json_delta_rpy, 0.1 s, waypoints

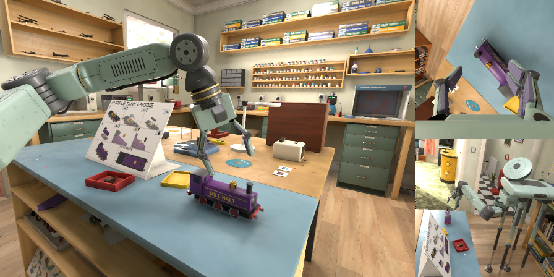R 669 -94 151, 31 -23 -92, -64 67 -38, 90. Base. Camera 258 -315 294, 80 56 -20, 57 -82 2

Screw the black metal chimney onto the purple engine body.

{"arm": {"position": {"x": -7.9, "y": 13.1, "z": 7.1}, "rotation": {"roll": -10.2, "pitch": 1.0, "yaw": 15.8}}, "base": {"forward": -0.1, "left": -0.3, "turn_left": 0.0}}
